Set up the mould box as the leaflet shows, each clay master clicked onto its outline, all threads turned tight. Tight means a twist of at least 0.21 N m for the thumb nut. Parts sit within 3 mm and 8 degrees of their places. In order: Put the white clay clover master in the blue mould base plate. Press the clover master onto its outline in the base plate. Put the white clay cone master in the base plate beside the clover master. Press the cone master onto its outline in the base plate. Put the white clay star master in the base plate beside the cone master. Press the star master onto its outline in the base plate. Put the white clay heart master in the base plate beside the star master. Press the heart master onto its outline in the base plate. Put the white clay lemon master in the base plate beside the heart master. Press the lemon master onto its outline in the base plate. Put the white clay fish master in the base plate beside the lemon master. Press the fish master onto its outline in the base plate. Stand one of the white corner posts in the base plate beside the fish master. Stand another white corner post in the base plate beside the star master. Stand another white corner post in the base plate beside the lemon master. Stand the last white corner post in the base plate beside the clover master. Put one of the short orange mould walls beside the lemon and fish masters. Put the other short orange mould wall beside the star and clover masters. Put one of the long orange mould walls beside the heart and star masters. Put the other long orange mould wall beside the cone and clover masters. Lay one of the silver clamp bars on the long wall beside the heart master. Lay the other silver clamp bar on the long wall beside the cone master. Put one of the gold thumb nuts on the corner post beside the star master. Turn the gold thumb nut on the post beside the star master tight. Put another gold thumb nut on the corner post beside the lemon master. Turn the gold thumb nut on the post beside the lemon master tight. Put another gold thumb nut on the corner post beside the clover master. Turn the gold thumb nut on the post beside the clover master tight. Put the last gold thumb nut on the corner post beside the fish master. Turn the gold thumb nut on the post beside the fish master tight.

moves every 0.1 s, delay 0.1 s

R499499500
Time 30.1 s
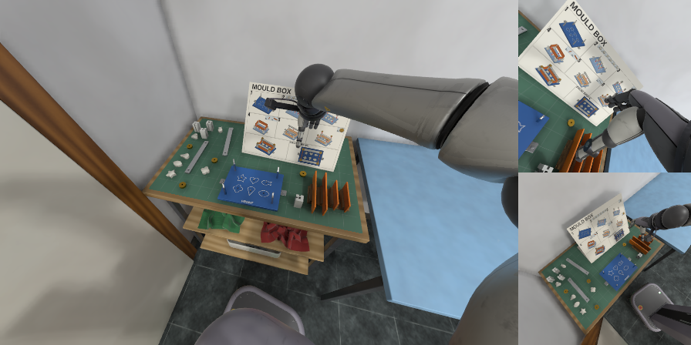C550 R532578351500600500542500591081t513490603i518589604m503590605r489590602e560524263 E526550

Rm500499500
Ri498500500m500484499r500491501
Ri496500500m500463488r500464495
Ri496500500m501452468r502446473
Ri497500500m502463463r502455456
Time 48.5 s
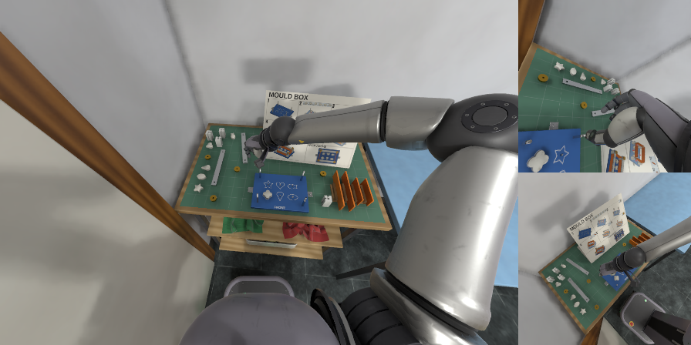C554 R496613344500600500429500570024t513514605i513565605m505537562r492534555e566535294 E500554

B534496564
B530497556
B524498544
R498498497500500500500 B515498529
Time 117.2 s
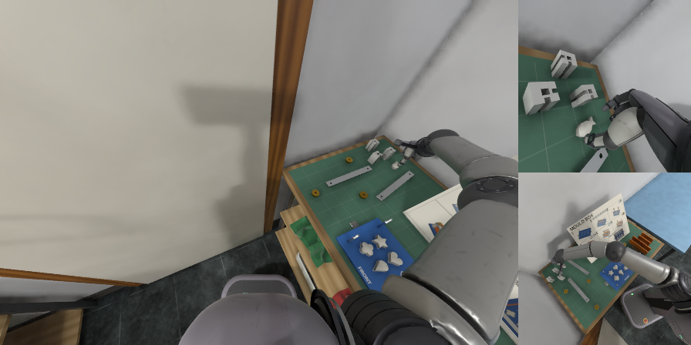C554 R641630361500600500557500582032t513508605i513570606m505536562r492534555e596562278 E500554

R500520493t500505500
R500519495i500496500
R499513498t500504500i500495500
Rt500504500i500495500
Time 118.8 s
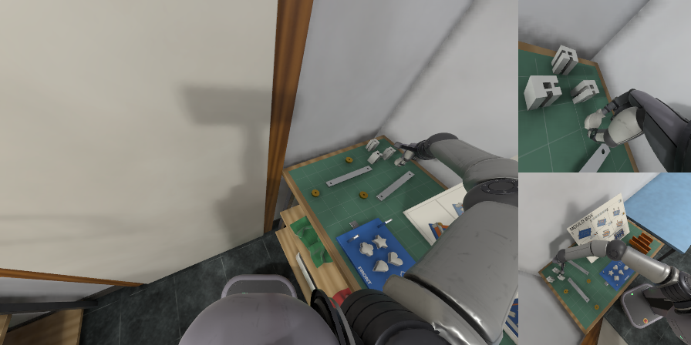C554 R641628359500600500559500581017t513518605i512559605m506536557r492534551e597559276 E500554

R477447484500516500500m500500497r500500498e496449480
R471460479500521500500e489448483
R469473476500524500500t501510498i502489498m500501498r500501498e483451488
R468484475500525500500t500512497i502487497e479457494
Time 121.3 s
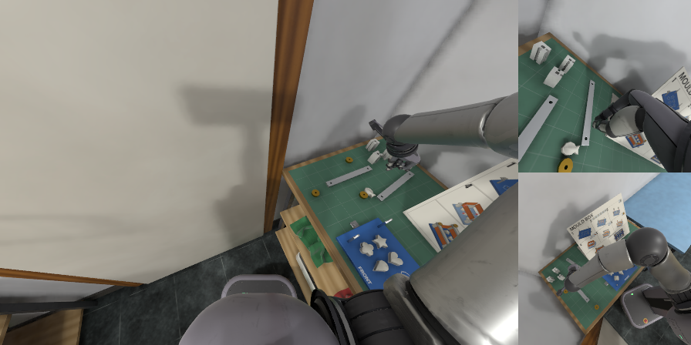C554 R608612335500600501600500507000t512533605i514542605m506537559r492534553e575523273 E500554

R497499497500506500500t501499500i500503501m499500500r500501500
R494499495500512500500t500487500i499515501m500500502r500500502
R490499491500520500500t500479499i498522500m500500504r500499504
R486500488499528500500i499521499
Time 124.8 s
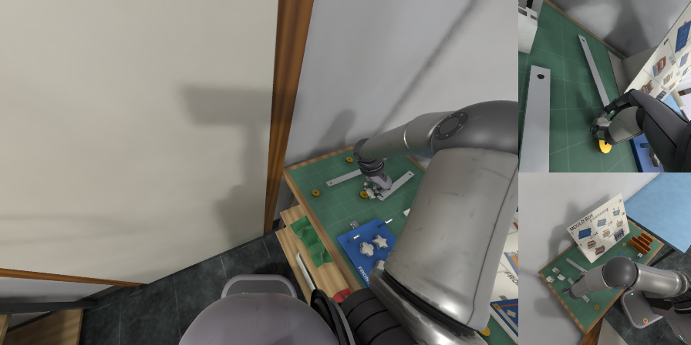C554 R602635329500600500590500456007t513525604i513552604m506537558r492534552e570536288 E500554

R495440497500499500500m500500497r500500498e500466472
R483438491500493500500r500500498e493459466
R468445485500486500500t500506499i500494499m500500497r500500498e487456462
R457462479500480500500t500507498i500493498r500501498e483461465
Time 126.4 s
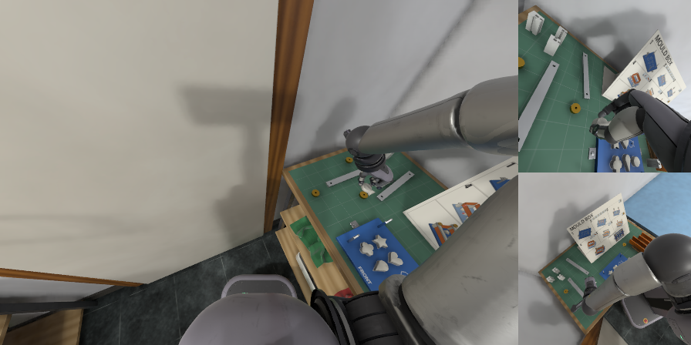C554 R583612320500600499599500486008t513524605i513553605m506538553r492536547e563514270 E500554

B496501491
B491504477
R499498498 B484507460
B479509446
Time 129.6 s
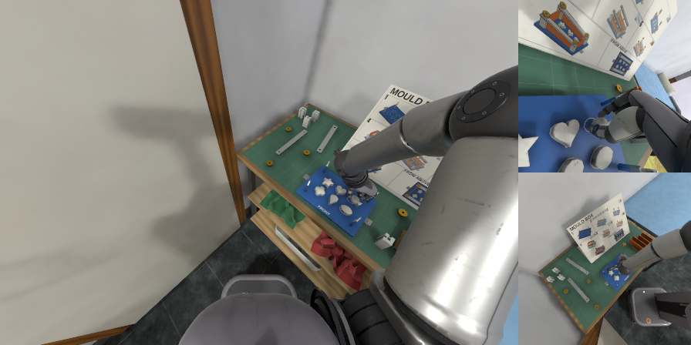C554 R583632320500600499599500485008t513524605i513553605m506538553r492536547e561524283 E500554

hold
R499500501499495499500
R498500502499491498500
R497500502498486498500
R497500503497484498500
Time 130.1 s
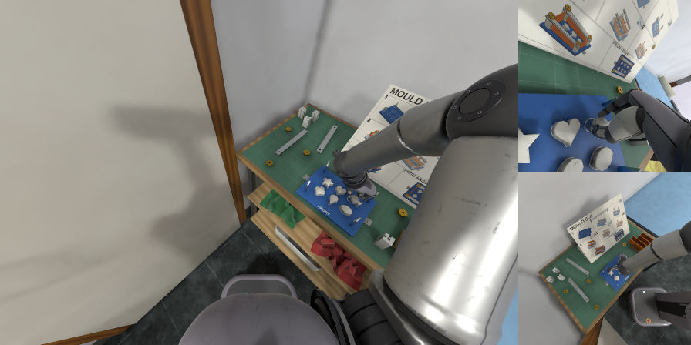C554 R583632320501600498600499493008t513524605i513553605m506538553r492536547e560524284 E500554

R497500503497482498500e496499500
R497500503497482497500
R497500502498485497500
R497500501498488498500
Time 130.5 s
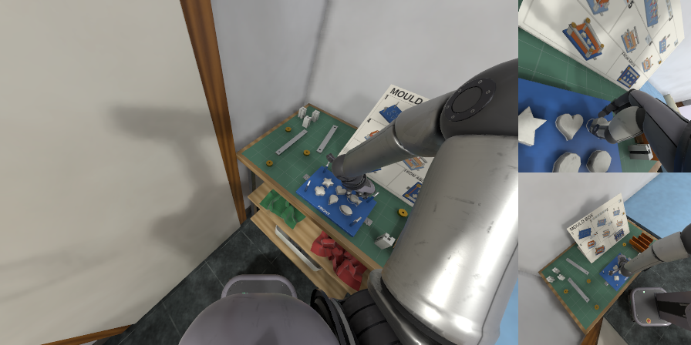C554 R582632321504600496599496512008t513524605i513553605m506538553r492536547e558523284 E500554

R498502501499492499500
R499505500
R499506500
R499506500
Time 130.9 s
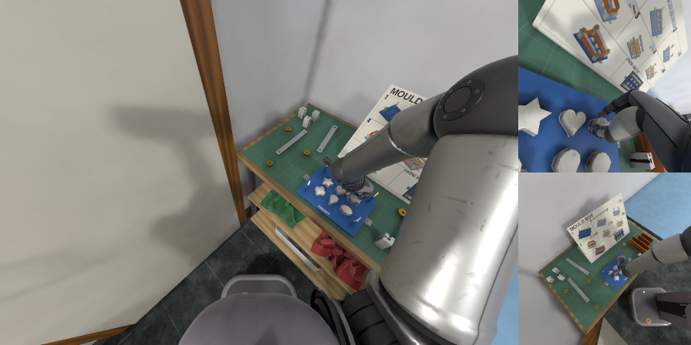C554 R582633321505600495598496519008t513524605i513553605m506538553r492536547e557524285 E500554

R499504500
hold
hold
hold
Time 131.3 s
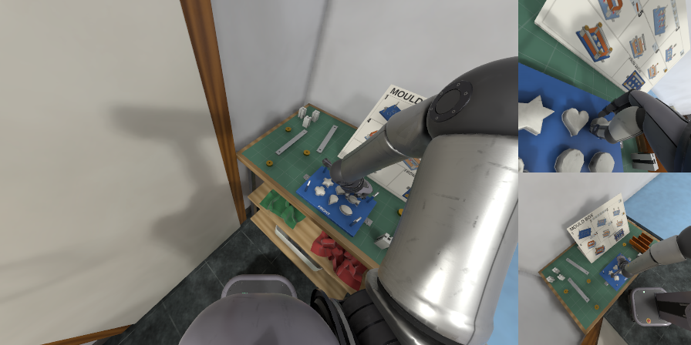C554 R582634321505600495598496519008t513524605i513553605m506538553r492536547e557524286 E500554

hold
hold
R499500500
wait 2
Rt501506498i501494498
Rt500502500i500498500
Rt500499500i500501500
Rt500498500i500502500
Rt500497500i500503500
Rt500495500i500504500
Ri500505500m500498503r500499504
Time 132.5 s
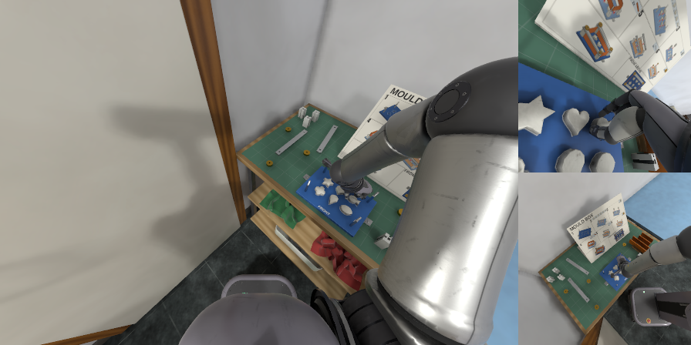C554 R582635321505600495598496519012t512522605i513555606m506538553r492536547e557525286 E500554

Rm500499506
Rt500499500m500498506r500499504
Rm500500505r500499504
Rm500501504r500499504
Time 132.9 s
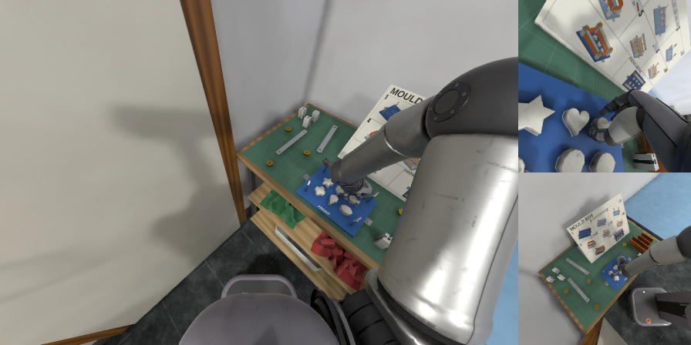C554 R582635321505600495598496519016t512519605i513560606m506536559r492535551e557525286 E500554

Rr500499504
R500497499m500500502
R501491499500500499500
R503484497501500497500
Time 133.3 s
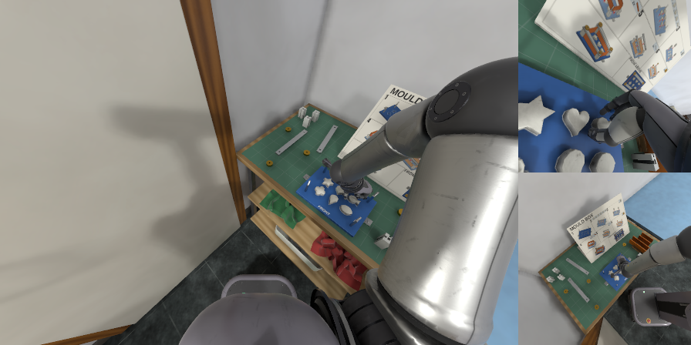C554 R582634321505600495598496519017t512519605i513560606m506536562r492534555e557524285 E500554

R509484494505500491500e490491495
R515489491508500486500
R515498492508499487500
R511506494506499490500
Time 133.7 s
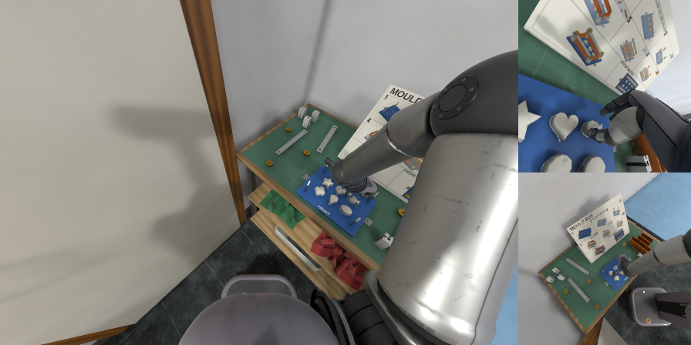C554 R586631320515599500597486518017t512519605i513560606m506536562r492534555e553523285 E500554

R505511497
R502513498
R502515499t500501500
R503514500
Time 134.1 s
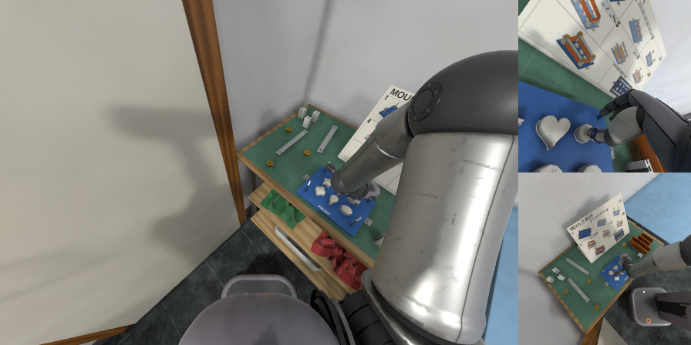C554 R588631320521598505596479518016t513519604i513560606m506536562r492534555e553524287 E500554

hold
hold
Rt499499501
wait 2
R504504500
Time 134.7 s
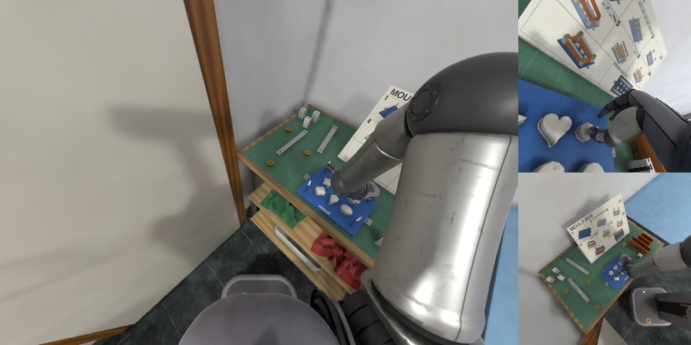C554 R588632320520598505596480518015t513520604i513560606m506536562r492534555e553524288 E500554

R504493500498501499500t499493502i500505500
R505477501498501503500t498491502i500506500
R504462501497501508500t498491501
R502453500498500512500t500497500m499501501
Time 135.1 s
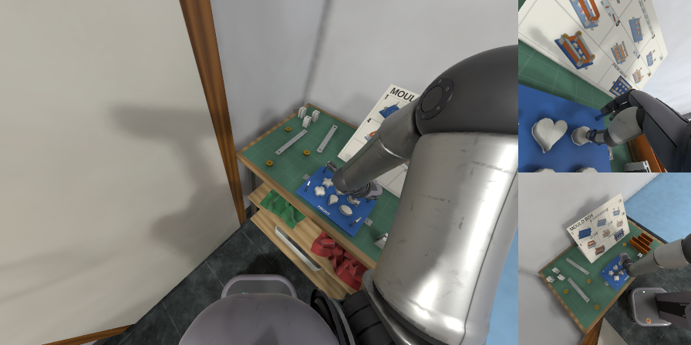C554 R588627319517599503597483518025t512512606i513565606m506535561r492534555e553520281 E500554

R501455499498500514500t501500499
R500465499498499513500t501502499
R499475500498499510500
R498485500
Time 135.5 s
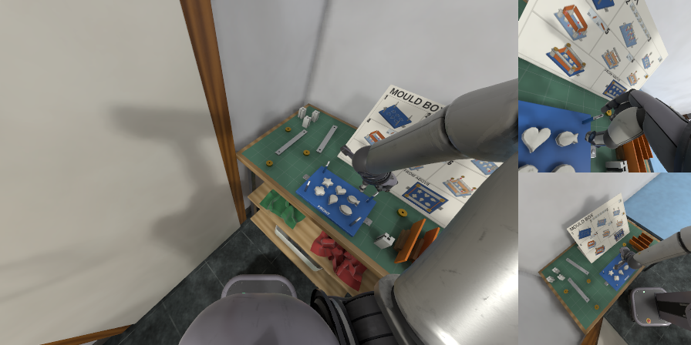C554 R588615319503600501598497518026t513513605i513566606m505537563r492534555e559512269 E500554

R499492500
hold
hold
hold
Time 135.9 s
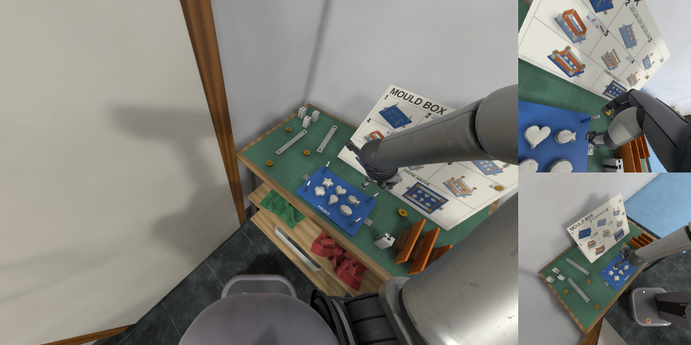C554 R588613319501600500598499519026t513513604i513566606m505537563r492534555e561511266 E500554

hold
B503500504
B512502516
B525504532
B537506548
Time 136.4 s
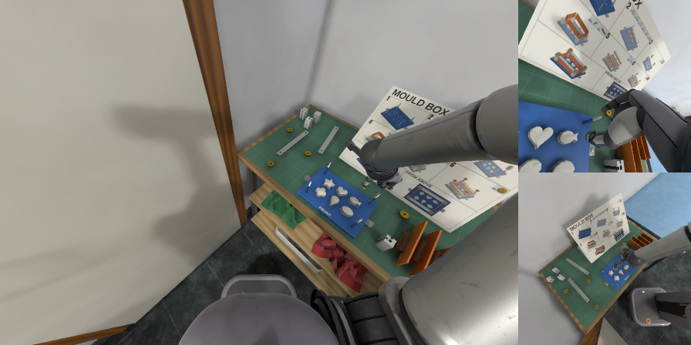C554 R588613320501600501598499519026t513513604i513566606m505537563r492534555e559511271 E500554

B546508559
B551509566
R498499500 B552509568
B549509566
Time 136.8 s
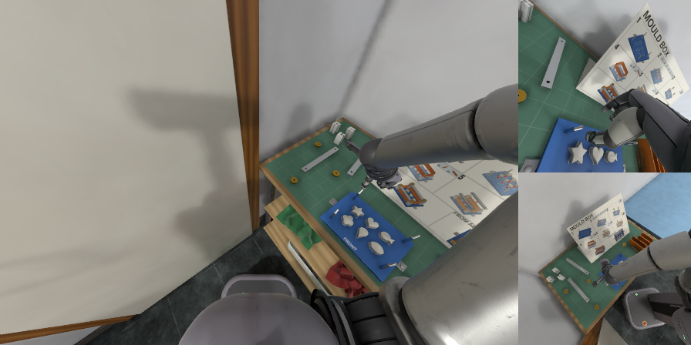C554 R588613319501600500598499519026t513513604i513566606m505537563r492534555e559511270 E500554

B543508558
B534506546
B523504531
B510502514
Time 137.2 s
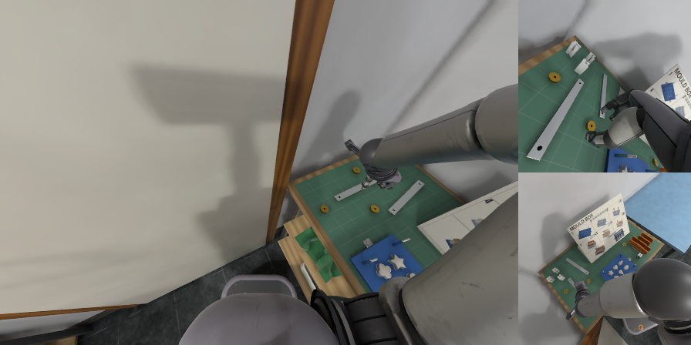C554 R588613319501600500598499519026t513513604i513566606m505537563r492534555e560511266 E500554

hold
hold
hold
hold
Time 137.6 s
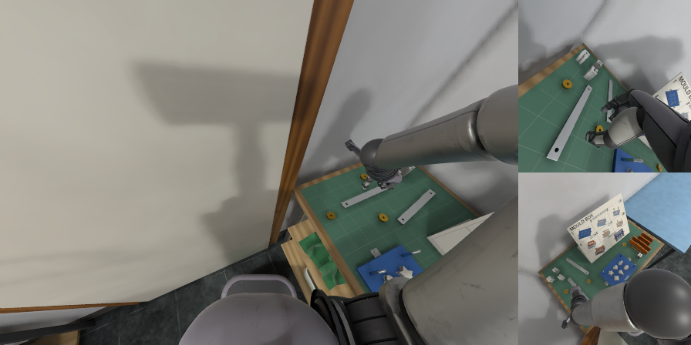C554 R588613319501600500598499519026t513513604i513566606m505537563r492534555e561511267 E500554

hold
hold
hold
R509499505500499500500
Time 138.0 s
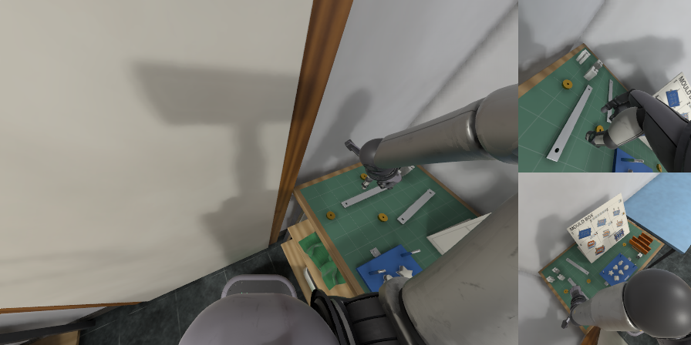C554 R588613319501600500598499519026t513513604i513566606m505537563r492534555e561511266 E500554

R520499512500497500500
R536500521500495500500
R549500529500492500500e531517507
R557500533500491500500e537522507
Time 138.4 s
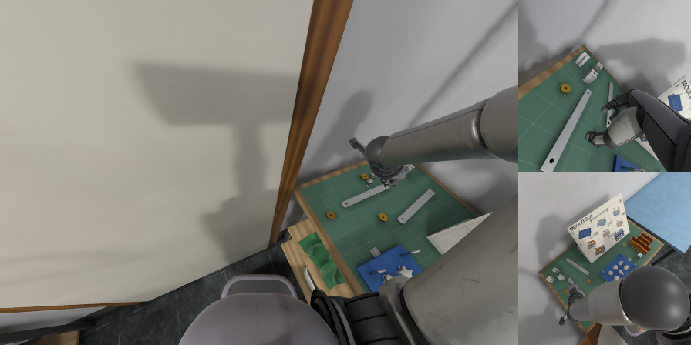C554 R595613323501600500598499522026t513513604i513566606m505537563r492534555e566514268 E500554

R561499535500491500500e540526507
R563499536500491500500e539530507
R563499536500491500500e539534508
R563499537501490499500e538539508
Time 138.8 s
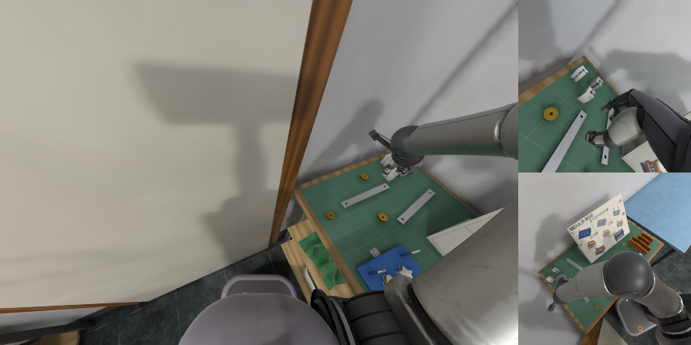C554 R614613335500600499595500532026t513513604i513566606m505537563r492534555e578523270 E500554

R563501536501491499500
R561506535501491499500
R557513531501492500500
R545522524501493500500
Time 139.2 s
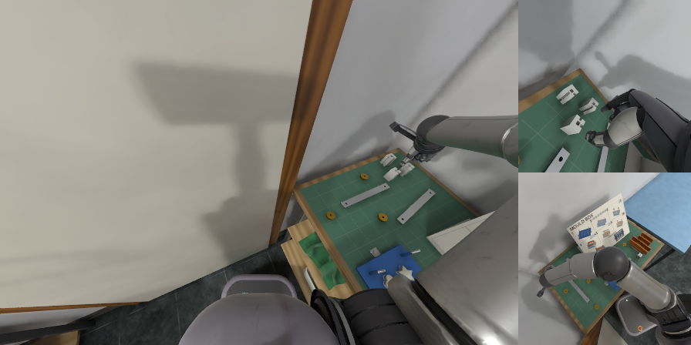C554 R633614347500600499591500541026t513513604i513566606m505537563r492534555e589538275 E500554

R532527516
R517524508
R507518504
R502511501
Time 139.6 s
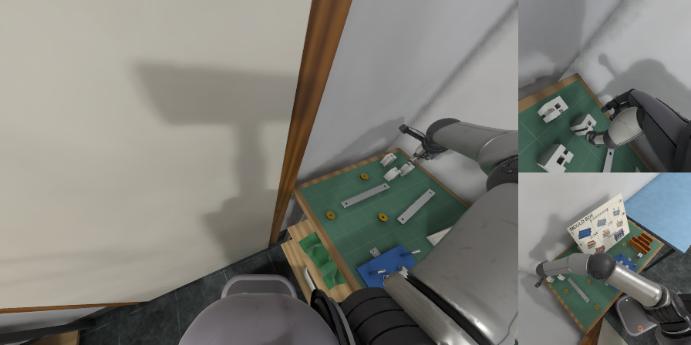C554 R643622352500600500589500545026t513513604i513566606m505537563r492534555e591548279 E500554

R500507500
hold
R499502500
hold
